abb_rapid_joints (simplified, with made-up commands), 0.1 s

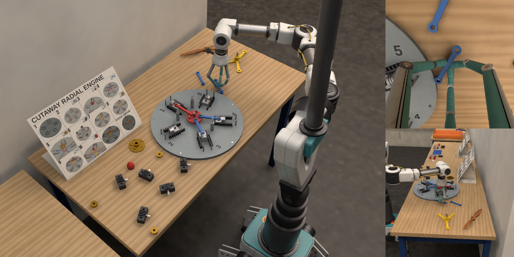R joints 94 59 -87 86 -92 89 -28, 591 -335 23, 1 0 -100, -59 -81 0, 6, tips 0 -13 198, 5 6 197, -5 6 197. Torso joints 250. Base. Camera -163 893 1346, 39 -52 -76, -80 -59 -1
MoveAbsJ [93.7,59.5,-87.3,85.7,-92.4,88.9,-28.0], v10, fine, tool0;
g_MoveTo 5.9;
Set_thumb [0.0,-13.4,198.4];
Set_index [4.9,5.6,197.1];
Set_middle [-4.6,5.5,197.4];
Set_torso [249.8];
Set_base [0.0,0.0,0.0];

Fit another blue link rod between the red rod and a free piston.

MoveAbsJ [98.2,58.1,-86.9,86.9,-90.3,93.5,-16.4], v200, fine, tool0;
g_MoveTo 0.0;
Set_thumb [0.0,-0.6,194.3];
Set_index [-4.9,-2.5,192.1];
Set_middle [6.2,-3.6,192.1];
Set_torso [251.0];
